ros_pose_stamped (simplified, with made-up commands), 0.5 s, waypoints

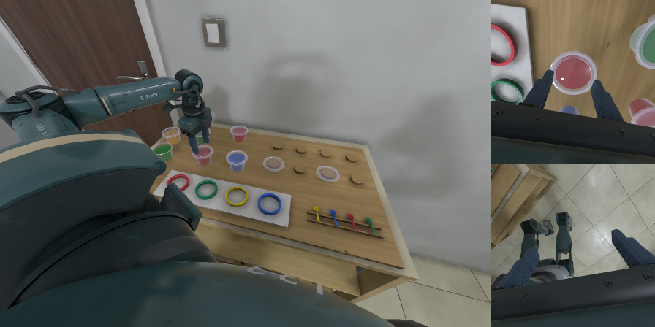R 281 -266 337, 0 0 -100, 0 -100 0, 110. L 327 521 86, -1 1 -100, 92 38 -1, 58. Base. Head 45 43. Camera 88 58 460, 52 52 -68, 71 -71 0
right_pose: {position: {x: 0.2811, y: -0.2657, z: 0.3373}, orientation: {x: -1.000, y: 0.000, z: 0.000, w: 0.000}}
right_gripper: {position: 0.1100}
left_pose: {position: {x: 0.3269, y: 0.5212, z: 0.0862}, orientation: {x: -0.555, y: -0.832, z: 0.001, w: 0.006}}
left_gripper: {position: 0.0575}
base: {forward: 0.0000, left: 0.0000, turn_left: 0.000}
head: {pan: 0.786, tilt: 0.751}

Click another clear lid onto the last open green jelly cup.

right_pose: {position: {x: 0.2815, y: -0.2651, z: 0.3371}, orientation: {x: -1.000, y: 0.000, z: 0.000, w: 0.000}}
left_pose: {position: {x: 0.3375, y: 0.5092, z: 0.0864}, orientation: {x: -0.554, y: -0.832, z: 0.001, w: 0.006}}
left_gripper: {position: 0.0855}
